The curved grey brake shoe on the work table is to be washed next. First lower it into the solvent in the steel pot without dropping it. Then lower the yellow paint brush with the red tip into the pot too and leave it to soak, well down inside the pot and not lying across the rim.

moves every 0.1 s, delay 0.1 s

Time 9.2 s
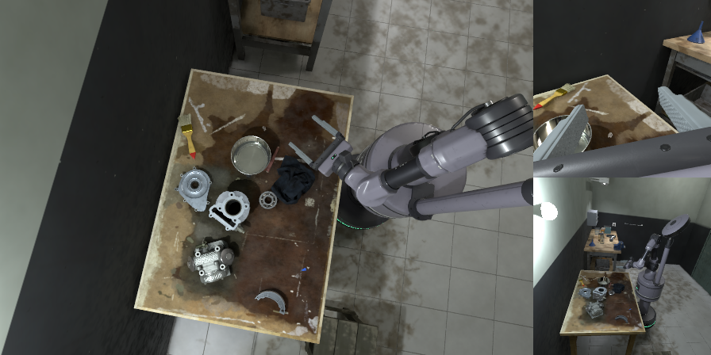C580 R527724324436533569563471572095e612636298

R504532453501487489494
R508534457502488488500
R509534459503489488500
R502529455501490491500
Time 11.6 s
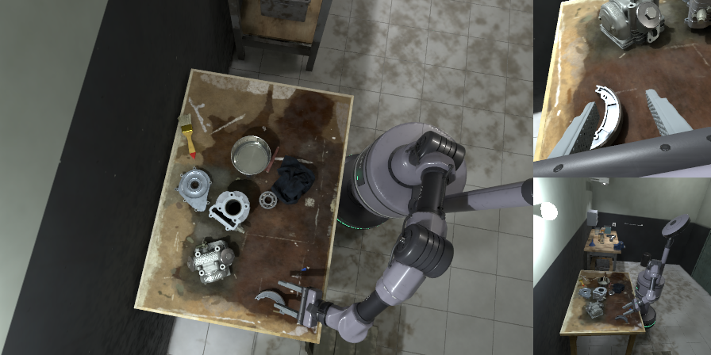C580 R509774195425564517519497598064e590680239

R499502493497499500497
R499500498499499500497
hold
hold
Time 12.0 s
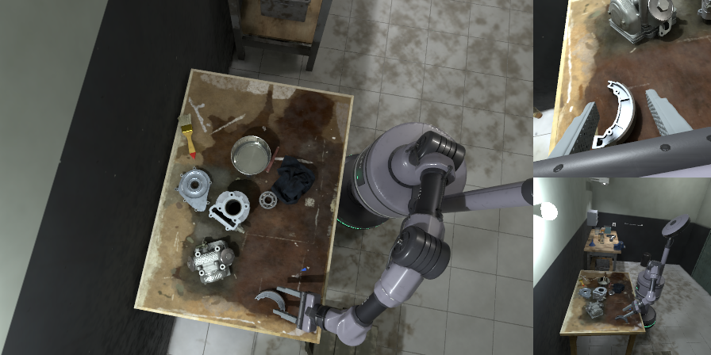C580 R508775192425564514518500598063e590683238

hold
hold
R493509502
R485519504500501501495
R483522504
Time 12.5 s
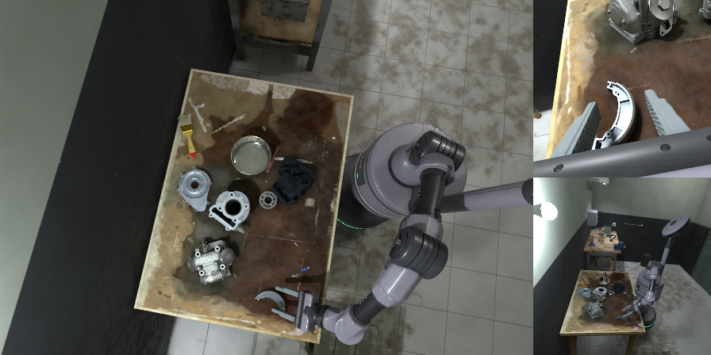C580 R506778192425564514518500598056e589684238

R486520503499500500496
R489517503499500500500
R491515502
R495509501
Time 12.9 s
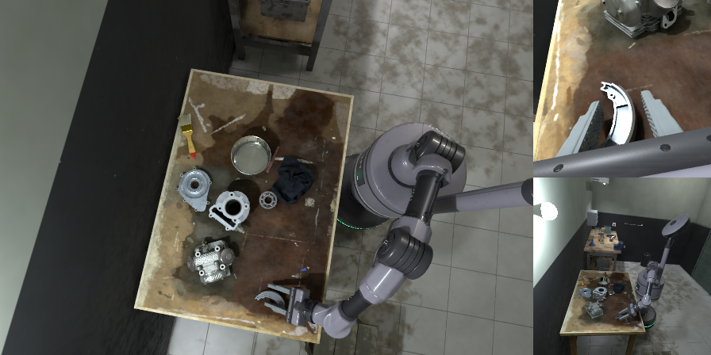C580 R500786194425564515519500598052e585692237

R498503500
hold
R500500500500500500460
R500500500500500500460
R500500500500500500460
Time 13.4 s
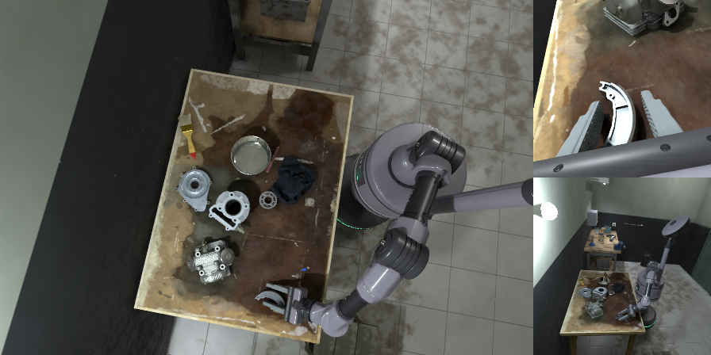C580 R499788194425564514519500598052e584694236

hold
R501500500500500500460
R501500500500500500470
R500500500
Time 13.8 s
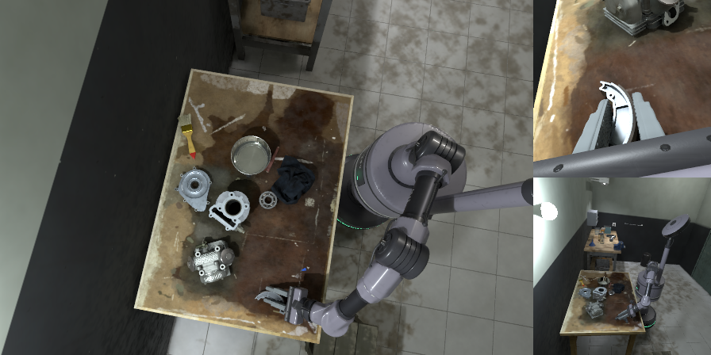C580 R499788194425564514519500598029e584694236

hold
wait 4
R499485506
R499469513
R498458521500501499500
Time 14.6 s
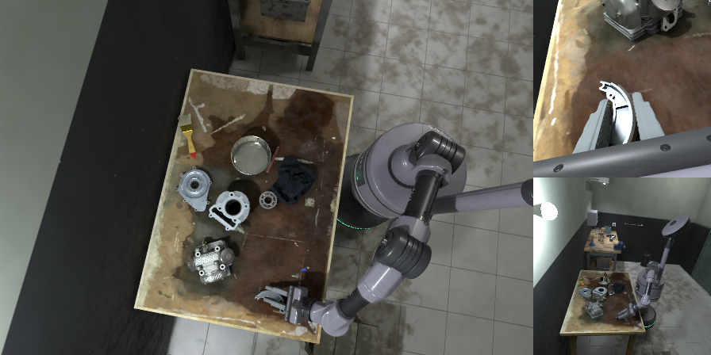C580 R499783196424564514518500598029e584691237

R497456528500502499500
R495460537500504499500
R495467544500505499500
R494477550500506498500
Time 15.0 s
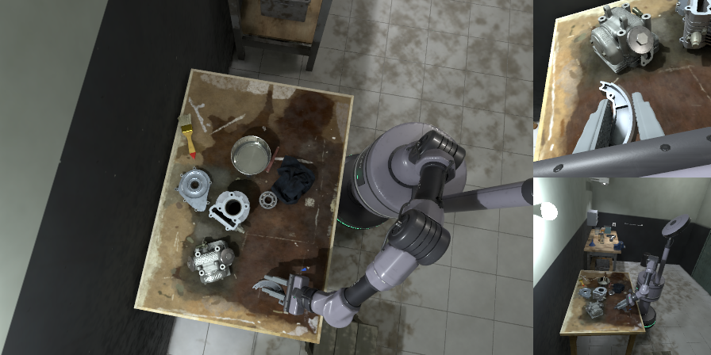C580 R498766209426565515521501598029e585674247

R493486554500508498500
R493493556500509498500
R493498556500509498500
R494501557499508498500
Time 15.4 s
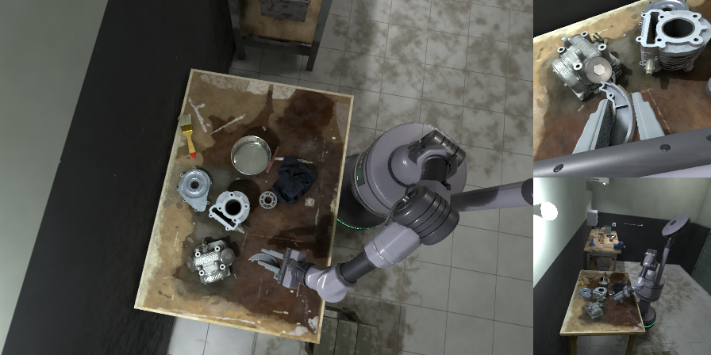C580 R495761232429567522531501595029e584662259

R494502557499508498500
R494501557500509497500
R494501556500509497500
R494501556499508498500
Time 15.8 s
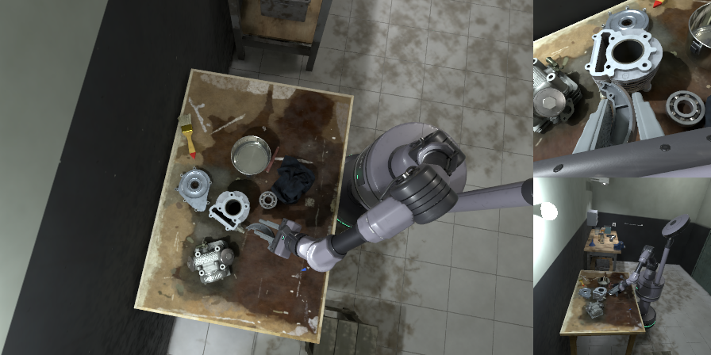C580 R493762257435570529542501591029e581657269

R494501556499508498500
R494501556499509498500
R494501556500509498500
R494501556500508498500
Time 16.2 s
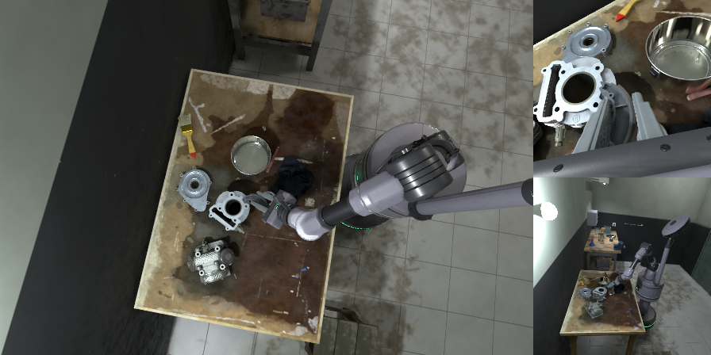C580 R490763281441573535553502585029e579654280

R494501555499508498500
R494501555499508498500
R494501555500508498500
R494500553500508498500
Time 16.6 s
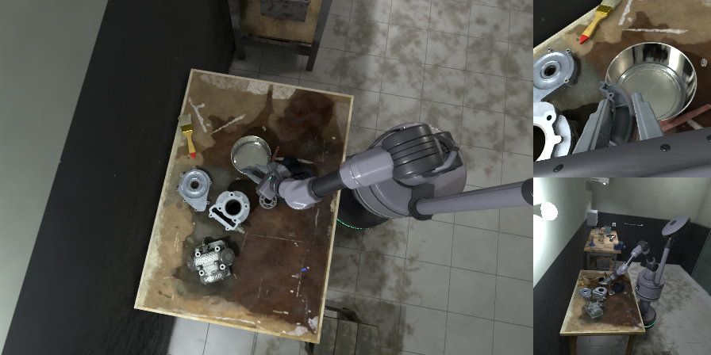C580 R488763306448575540562501578029e575653291

R495500550500508499500
R496500542500506499500
R497500531500504499500
R498500517500503500500
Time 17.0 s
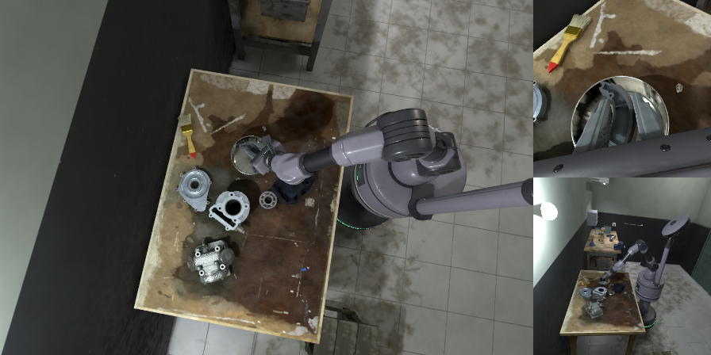C580 R486764326454577544570500572029e573654300

hold
hold
hold
R499513500500500500506
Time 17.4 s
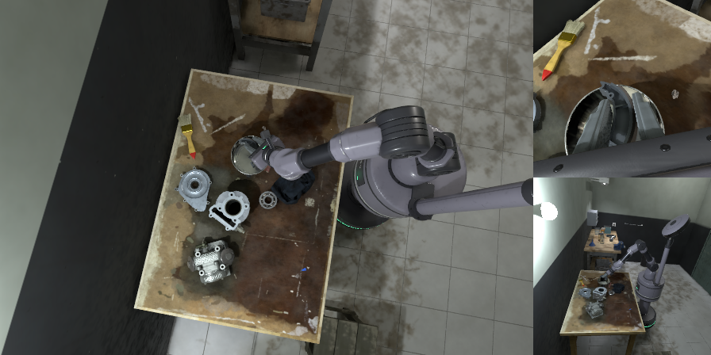C580 R485764328455577545571500570029e572654302

R499527500
R498534500
R500534499
R500530499
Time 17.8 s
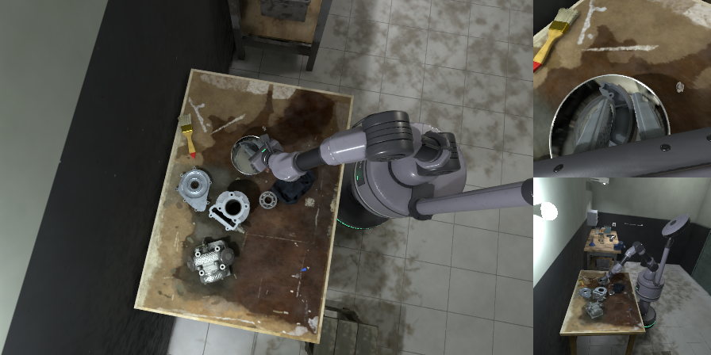C580 R485775329455577546572500570029e566660301

R500525499
R501518500499499499500
R501511500498499498500
R501507500497500497500
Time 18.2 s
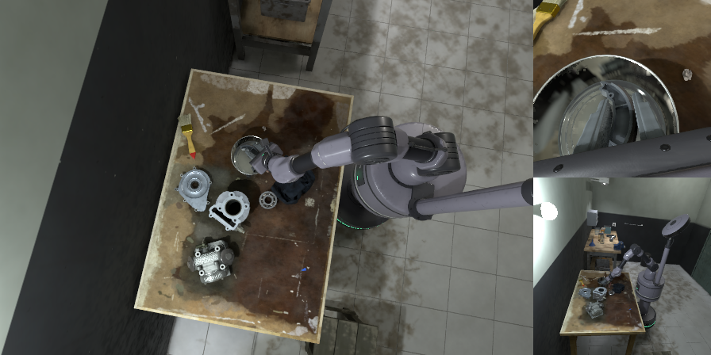C580 R485785328456578545571500570029e560666301

R500506499496500496500
R500506500497500497506
hold
hold
